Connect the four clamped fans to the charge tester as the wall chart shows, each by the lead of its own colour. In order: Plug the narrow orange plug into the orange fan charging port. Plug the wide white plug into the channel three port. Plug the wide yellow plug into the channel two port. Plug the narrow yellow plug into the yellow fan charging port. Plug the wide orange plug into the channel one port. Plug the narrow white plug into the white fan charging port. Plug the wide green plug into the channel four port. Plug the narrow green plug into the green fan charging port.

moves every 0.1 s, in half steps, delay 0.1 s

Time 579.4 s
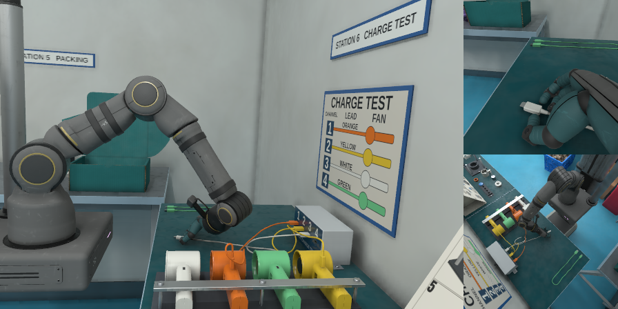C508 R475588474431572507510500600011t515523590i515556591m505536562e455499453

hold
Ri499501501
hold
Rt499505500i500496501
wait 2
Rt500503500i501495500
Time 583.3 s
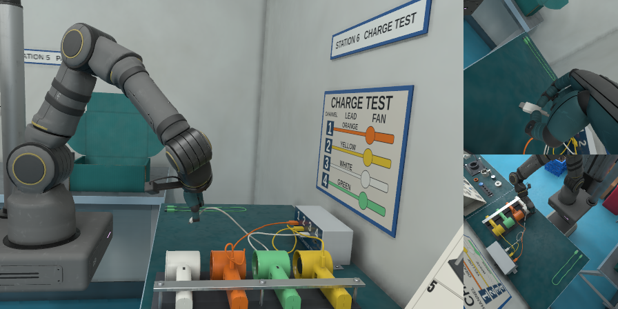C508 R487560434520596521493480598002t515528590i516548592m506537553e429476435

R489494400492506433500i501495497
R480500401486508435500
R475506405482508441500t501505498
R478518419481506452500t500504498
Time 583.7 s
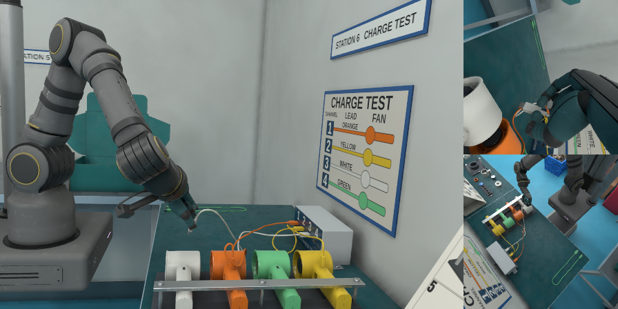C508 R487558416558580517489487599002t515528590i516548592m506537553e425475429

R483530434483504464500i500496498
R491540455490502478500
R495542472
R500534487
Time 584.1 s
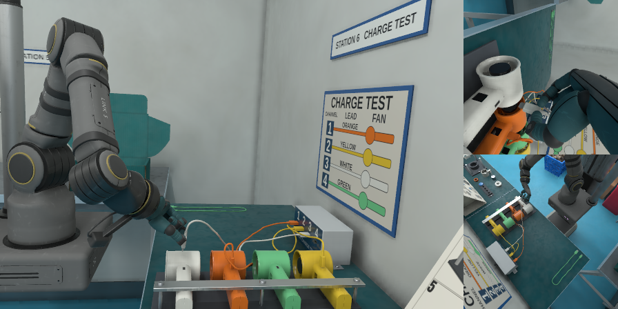C508 R485562405573567510490497599003t514528590i515548592m506537553e429477425

R501524496
R502514499
hold
hold
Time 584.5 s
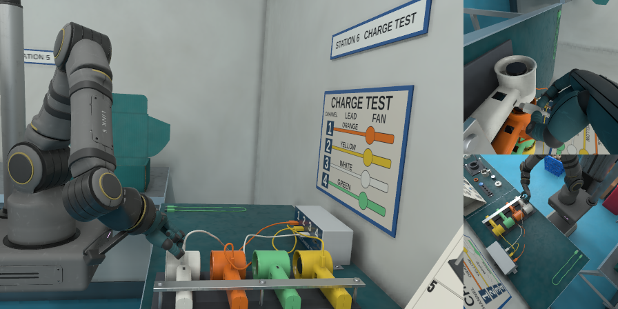C508 R485566404574567509490497599003t514528590i515548592m506537553e431478424

R500500500
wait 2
R501502502503500497500
R503504503506500494500
R503508503508500493500
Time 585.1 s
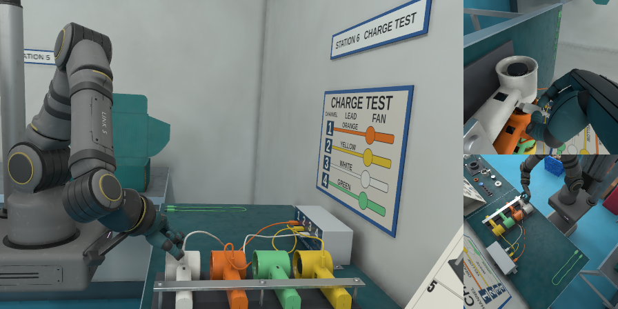C508 R485566404574566510490497599003t514528590i515548592m506537553e432479423

R503508503508498493500
R503508503
R503508501
R502508499
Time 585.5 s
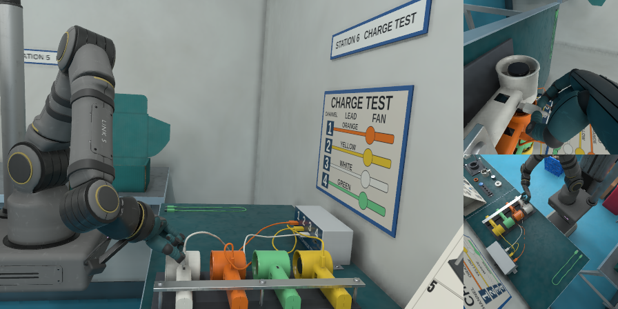C508 R485568405577563513489493599003t514528590i515548592m506537553e434480422

R500508500
R500508500
R498506501
R500506500t502505499i501494497
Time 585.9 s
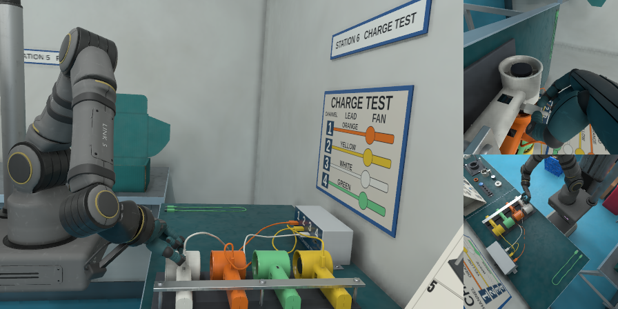C508 R485569405577563513489493599003t514528590i515548592m506537553e435481421

Rt502506498i501493496
Rt502507498
Rt502508497i502492495
Rt502509496i502491494
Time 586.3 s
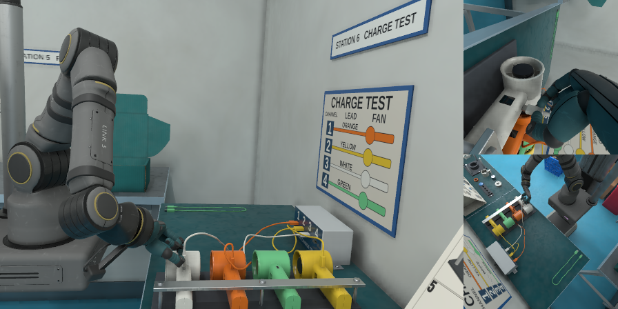C508 R485569405577563513489493599002t514528590i515548592m506537553e435481421

Rt502510496i502490494
R502502499500504500500t503515492i503486490
R502502499500512500500t504520488i505481486
R500504500500516500500t504521488
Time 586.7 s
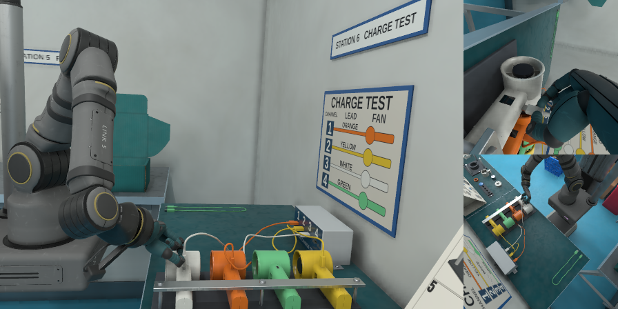C508 R485569405577563512490493599002t514528590i515548592m506537553e435481421

R498504501500516500500t504521487i505480485
R498506501500508500500
R498506501501494502500
R502508499501484502500
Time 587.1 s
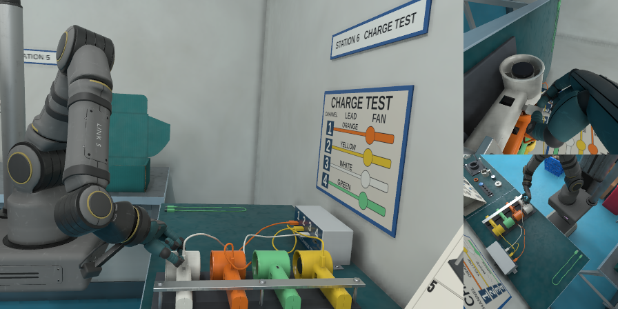C508 R485569405578562507497493600002t514528590i515548592m506537553e433480422

R504508499501478502500
R506508500500482500500
R506508500500492500500
R504508501500506500500
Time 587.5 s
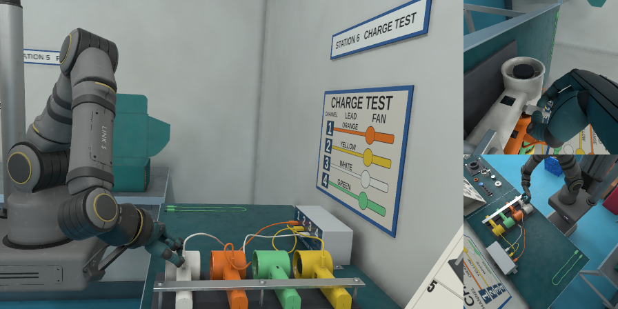C508 R485570405577563514487493599002t514528590i515549592m506537553e436482421

R503508501500518500500
R500506500501518502500
R498506501501508502500
R500506500501498502500
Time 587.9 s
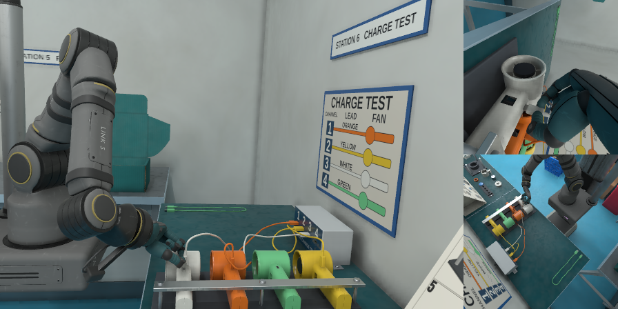C508 R485570405578562510493493599002t513528590i515548592m506537553e435481421

hold
hold
hold
R502506499500504500500
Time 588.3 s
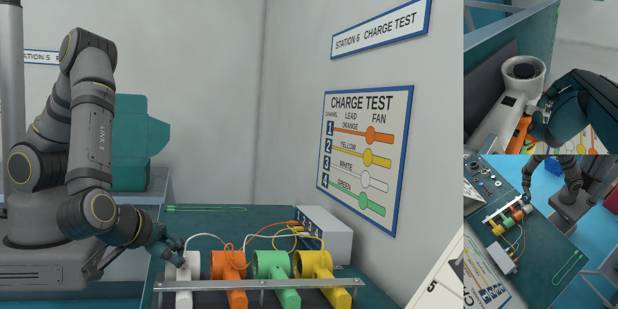C508 R485570405577563511492492599002t513528590i515548592m506537553e435481421

R500508500500510500500
R500508500498512501500
R497508499
R499508498500498500500
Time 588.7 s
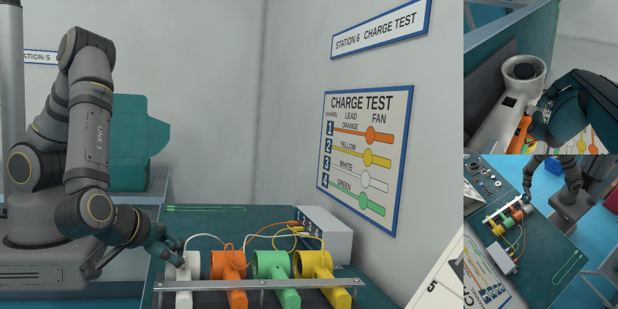C508 R485570405578562507497493600002t513528590i515549592m506537553e434480422

R501508497500486500500e521514495
R504508499500478500500
R506508500501478502500
R508510499501488502500
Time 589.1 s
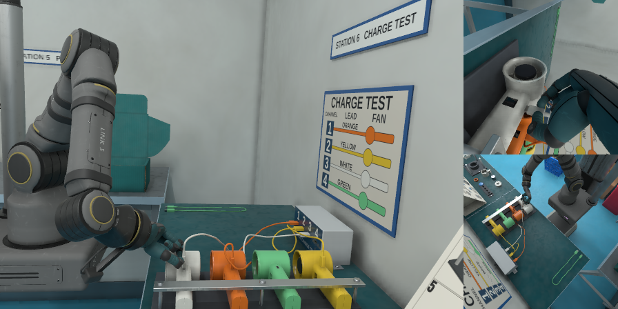C508 R484570405577562514488493599002t513528590i515549592m506537553e436482421

R507510502501500502500
R504508501500514500500
R500508500498522501500
R496506499498522501500
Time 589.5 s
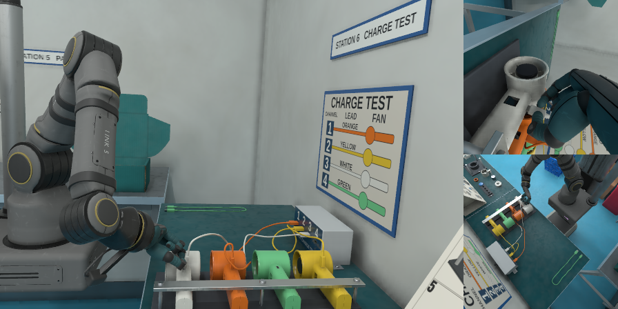C508 R485571405577562513490492599002t513529590i515548592m506537553e437482421

hold
R497506499501500502500
R502506499501490502500t506521486
R504506499501488502500
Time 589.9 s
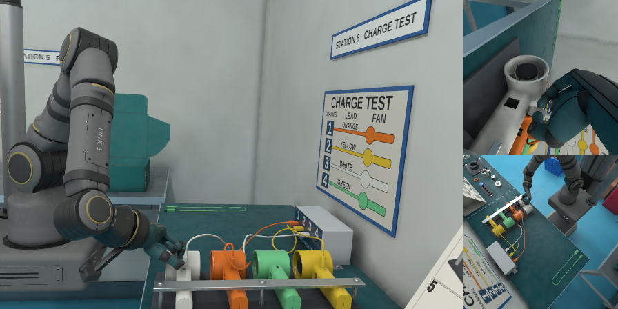C508 R485571405578562507496493600002t513528590i515548592m506537553e435481422

hold
hold
hold
hold
R500502500t503512494i502489493
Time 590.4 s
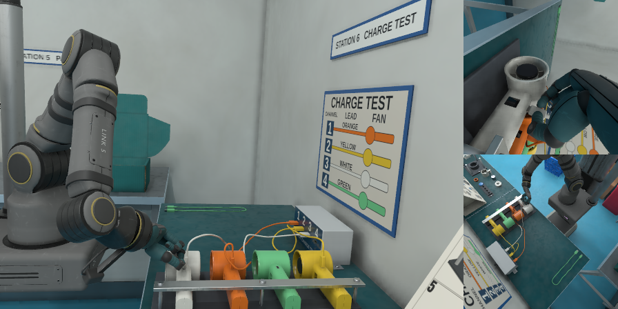C508 R485571405577563511492493599002t513528590i515548592m506537553e436482421

R498500501t499500500i500499500
R498500501t500499500i499501500
Rt500497500i496502500
R501496502t500497500i498503500
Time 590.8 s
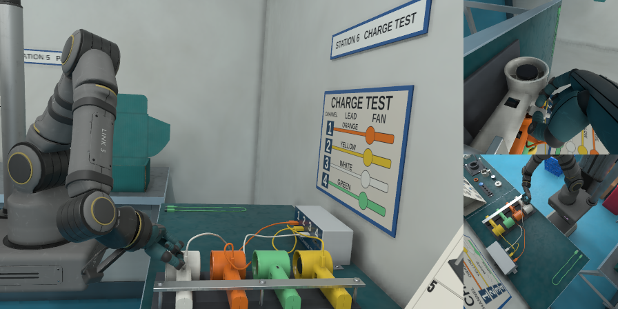C508 R485571405577563511492493599002t513529590i517548592m506537553e436482421

R505494502t500495500i499505500m500500502
R510494503t501496500i499505499m500499505
R511494502m500500505
R511496502t501499500m500500505
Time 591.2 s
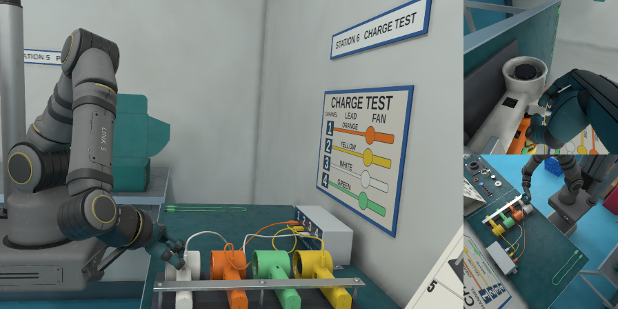C508 R485570405577563511492493599009t513524590i515554592m506537556e435481422

R509496501i500501500m500500505
hold
R504498501
hold
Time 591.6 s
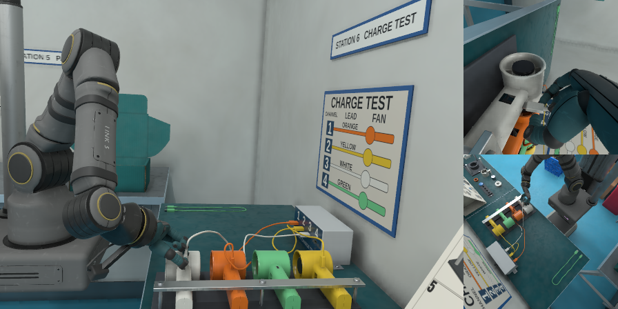C508 R486570405577563511492493599010t514523590i515555591m506537562e435481422

hold
hold
Rt500502500i500497500
Rt501505500i501495500
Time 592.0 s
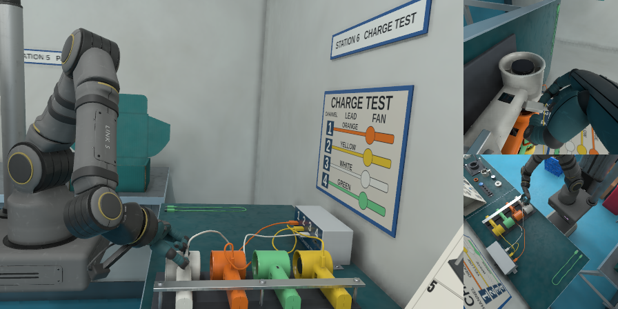C508 R487570406577563511492493599010t514523590i515555591m506537562e435481422

hold
Ri500495500
Ri500495500
Rt500498499i500499499
